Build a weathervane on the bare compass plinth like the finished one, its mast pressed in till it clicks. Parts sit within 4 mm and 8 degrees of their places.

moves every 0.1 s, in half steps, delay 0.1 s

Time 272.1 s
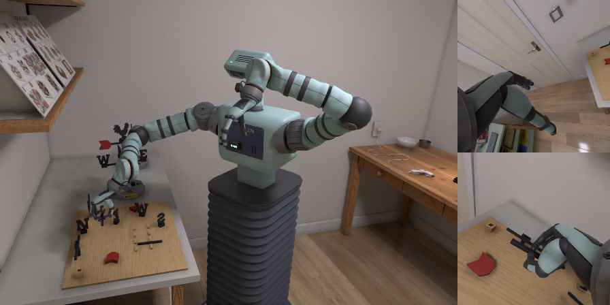C520 R387671524507597475403501476000t515529590i516545592m506537553e401619616 L501577486500600500562500579081t513510603i518411604m503410605e585557491

Rt501502499i501496498m500500501
R502498501502500501500
Rm500500502
Ri500497498
hold
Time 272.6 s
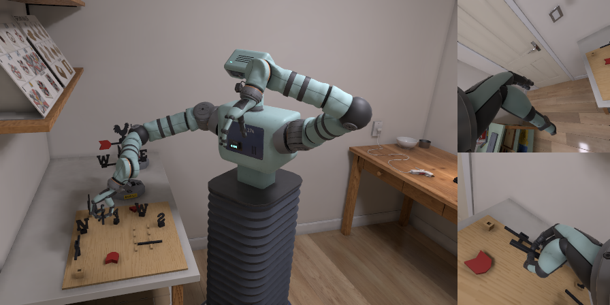C520 R387670525507597476403501476000t515529591i516545592m506537554e401619616 L501577486500600500562500579081t513510603i518411604m503410605e585557491

B494500500
B483500500
B472500500
R508488511 B462500500
B452501500
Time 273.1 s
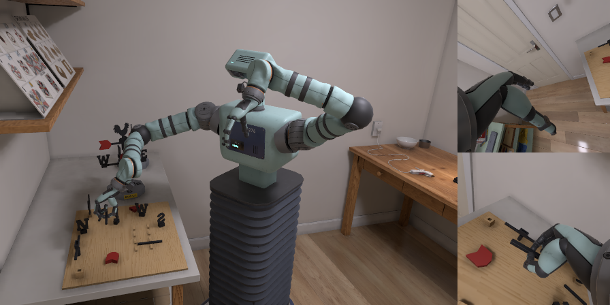C520 R390671529507597477403501476000t515528590i516545592m506537555e405619622 L504578490500600501562499579081t513510603i518411604m503410605e590557496

B444501500
B439500500
B437500499
B436501499
B437501500
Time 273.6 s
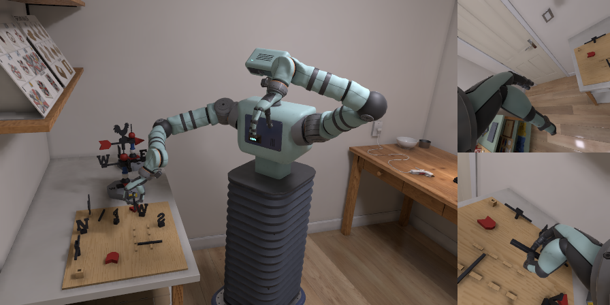C520 R410670555507597476403501476000t515528590i516545592m506537555e424619646 L524577515500600500562500579081t513510603i518411604m503410605e609557520

B440500500
B445500500
B453500500
B463501500
B473501500
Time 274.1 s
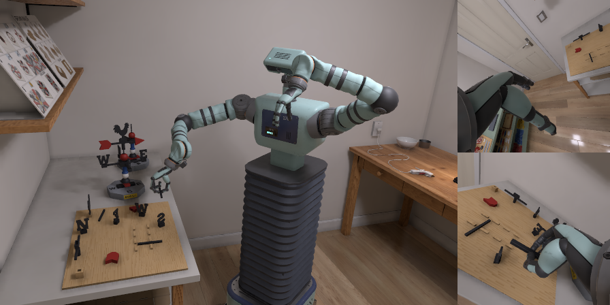C520 R432670581506597476403500476000t515528590i516545592m506537555e446619672 L546577542500600500562500578081t513510603i518411604m503410605e630557547

B485500500
hold
hold
hold
hold
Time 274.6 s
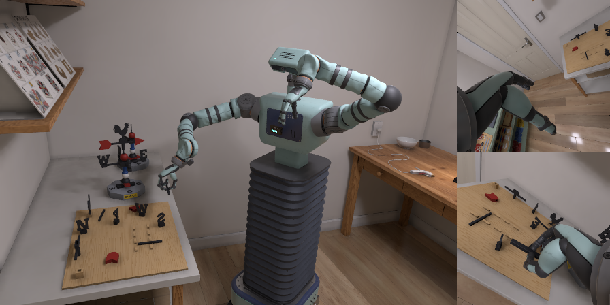C520 R434671585507597476403501476000t515528590i516545592m506537555e449619675 L548578545500600500562500578081t513510603i518411604m503410605e633557550

hold
hold
hold
hold
hold
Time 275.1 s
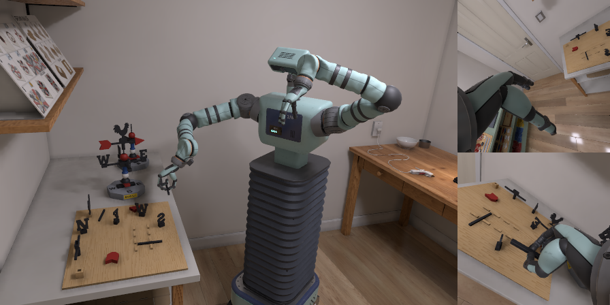C520 R435670585507597476403501476000t515528590i516545592m506537555e449619676 L549577546500600500562500578081t513510603i518411604m503410605e633557550

R498492521502502501500
R497484546502506501500
R493478572503512499500
R489476593504516500500t500504498i501496498m500500501
R484476602504518500500t500505498
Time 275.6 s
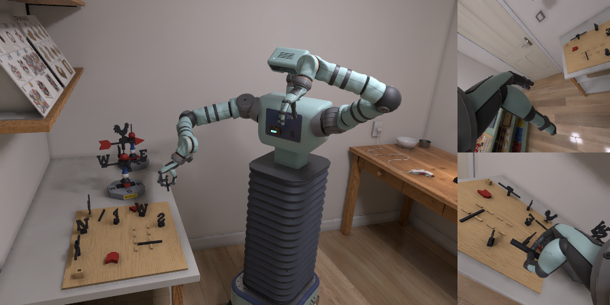C520 R433668594505597477402501481000t515528590i516545592m506537555e447616683 L548577545500600500562500578081t513510603i518411604m503410605e633557550

R481478605505518498500i501495498m500500499
R480480606507520499500t501506498i501494497m500500498
R477480607507522499500t501506497
R474480605505522498500t501507497i501494496m500500498
R471480606503522499500
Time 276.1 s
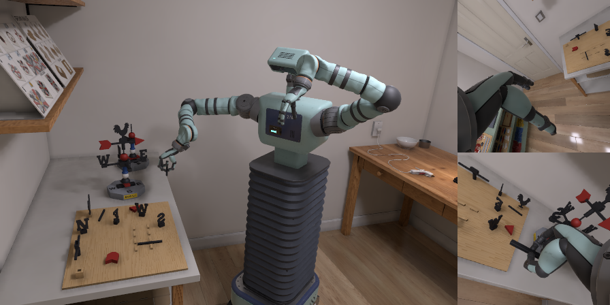C520 R427662625501598481400502501000t515529590i516545592m506537554e448601709 L548577545500600500562500578081t513510603i518411604m503410605e633557550

R469478605503524499500
R466478604503524499500
R463480600500524500500
R460480601500524500500
R458482600500524500500
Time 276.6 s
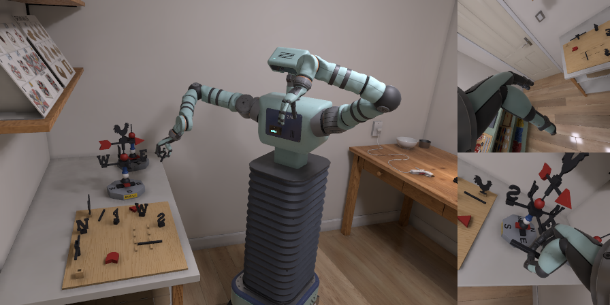C520 R419658651498598481402502521000t515529590i516545592m506537553e455587723 L548577546500600500562500578081t513510603i518411604m503410605e633557550

R457484599499526502500
R457484599499526502500
R457486599499524502500t501504498i501495497
R457488599498524504500t500503499i500497498m500500501
R458490600496526503500m500500502
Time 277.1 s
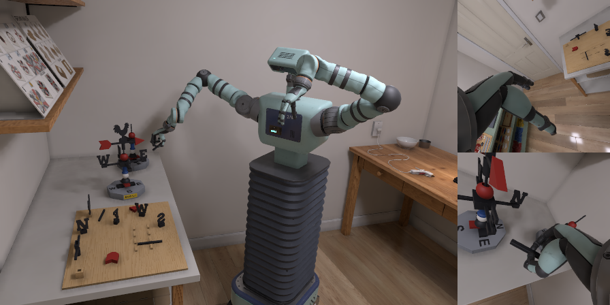C520 R406654678493598481410502543000t515529590i516545592m506537553e465570729 L548577546500600500562500578081t513510603i518411604m503410605e633557550

R460490601496524503500
R460492601497524505500t501503499i501496498m500500502e513488509
R460496601497524505500
R461498599497522505500t501504498
R460502601497522505500t501505498i501495498
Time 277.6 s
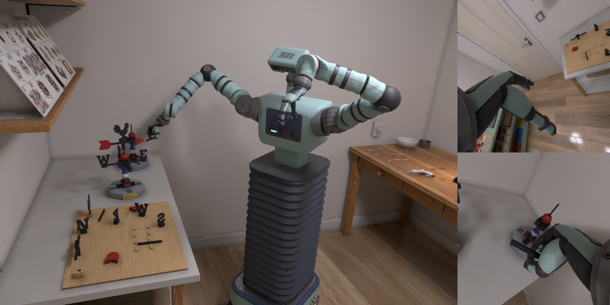C520 R394653706485597480422501562000t515529590i516545592m506537555e469565731 L548577546500600500562500578081t513510603i518411604m503410605e633557550

R461506599497520505500i501495497m500500499
R460512596497518505500t501506498i501494497m500500498
R458518593497516505500t501507497i501494496
R457530577498512504500
R460538556
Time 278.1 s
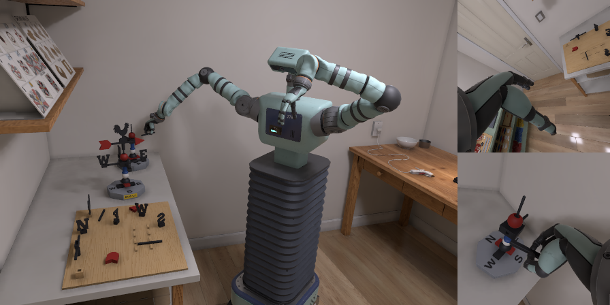C520 R381657735477595479435501576000t515529590i516545592m506537554e465573731 L548577546500600500562500578081t513510603i518411604m503410605e633557550

R471540530
R482534509
R491518500
R499504497t501504498i500495497m500501499
Rt501503499i500497498m499500500
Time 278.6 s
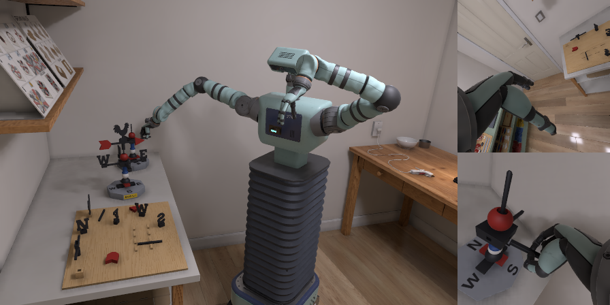C520 R375666741477595480436501577000t515529590i517545592m506537553e461581731 L548577546500600500562500578081t513510603i518411604m503410605e633557550

Rm500500501
Rt500503499m500499502
Rm500500502
hold
hold
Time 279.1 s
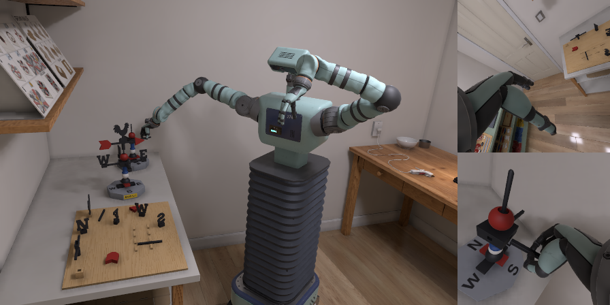C520 R375666741477595480436500577000t515529590i516545592m505537555e461582730 L548577546500600500562500578081t513510603i518411604m503410605e633557550

hold
R504494500505504503500
R502492501508510506500
R498492499508510506500
R498494499506506505500
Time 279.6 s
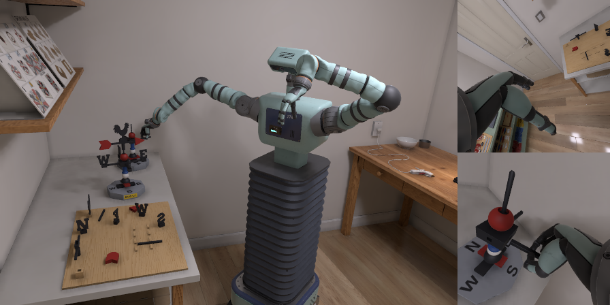C520 R375665741473595485440496580000t515529590i516545592m505538555e461582730 L548577546500600500562500578081t513510603i518411604m503410605e633557550

R498496499503504504500
R498496499
R501496498
hold
R503496499
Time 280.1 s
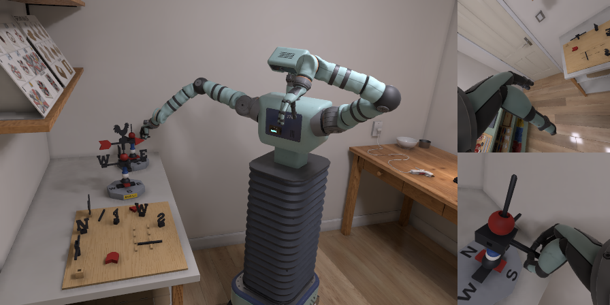C520 R374665741471595487442493581000t515529590i516545592m505538555e460582730 L548577546500600500562500578081t513510603i518411604m503410605e633557550

hold
R501496498
R500496500
hold
R502494501
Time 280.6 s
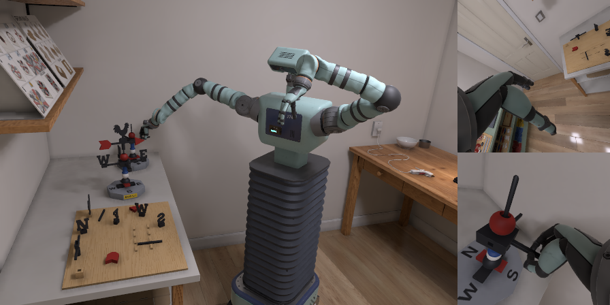C520 R373665741471595487442493581000t515529590i516545592m505538555e460583730 L548577546500600500562500578081t513510603i518411604m503410605e633557550

R503494499
hold
R503496499
hold
hold
R500498496
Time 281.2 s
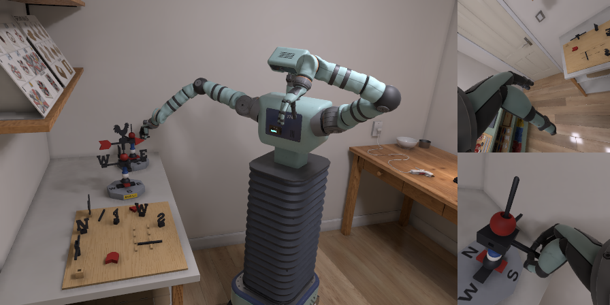C520 R373665740471595487442493581000t515529590i516545592m505538555e460583730 L548577546500600500562500578081t513510603i518411604m503410605e633557550

R495498493
R493496492499502502500
R496496491
R496496491501502503500
R495496493
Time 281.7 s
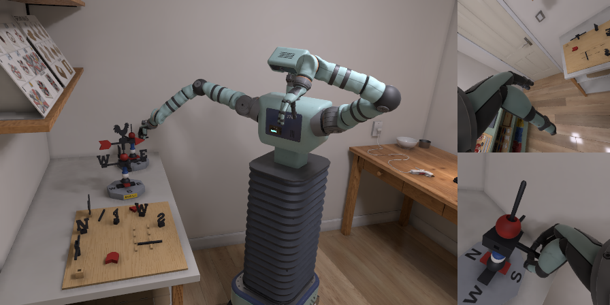C520 R371665738470595487443493582000t515529590i516545592m505538555e459585729 L548577546500600500562500578081t513510603i518411604m503410605e633557550

hold
hold
Ri500497499m500500501
Rt500501500i500499500m500500501
Rt500499500i500501500m500500499
